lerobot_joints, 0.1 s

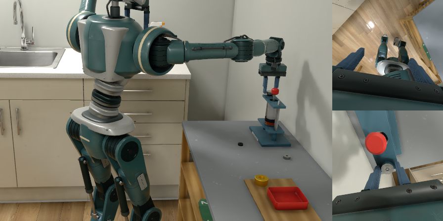R joints 93 41 -101 51 -83 85 -37, 597 -388 1023, 0 -1 -100, -73 69 -1, 36. L joints 131 41 -82 122 -45 100 -92, 259 126 1270, 0 0 -100, 0 -100 0, 110. Torso joints 471. Base. Camera -1093 -1340 1626, 68 64 -36, 69 -72 4
{"right_j1.pos": 93.1, "right_j2.pos": 40.5, "right_j3.pos": -100.8, "right_j4.pos": 50.6, "right_j5.pos": -83.1, "right_j6.pos": 84.7, "right_j7.pos": -37.2, "right_grip.pos": 33, "left_j1.pos": 131.0, "left_j2.pos": 41.2, "left_j3.pos": -82.3, "left_j4.pos": 122.5, "left_j5.pos": -44.7, "left_j6.pos": 100.4, "left_j7.pos": -92.1, "left_grip.pos": 100, "t1.pos": 471.2, "forward.pos": 0.0, "left.pos": 0.0, "turn_left.pos": 0.0}

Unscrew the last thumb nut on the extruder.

{"right_j1.pos": 94.0, "right_j2.pos": 40.3, "right_j3.pos": -102.9, "right_j4.pos": 50.3, "right_j5.pos": -81.6, "right_j6.pos": 84.2, "right_j7.pos": -7.3, "right_grip.pos": 33, "left_j1.pos": 131.1, "left_j2.pos": 41.2, "left_j3.pos": -82.3, "left_j4.pos": 122.4, "left_j5.pos": -44.6, "left_j6.pos": 100.4, "left_j7.pos": -92.1, "left_grip.pos": 100, "t1.pos": 470.6, "forward.pos": 0.0, "left.pos": 0.0, "turn_left.pos": 0.0}
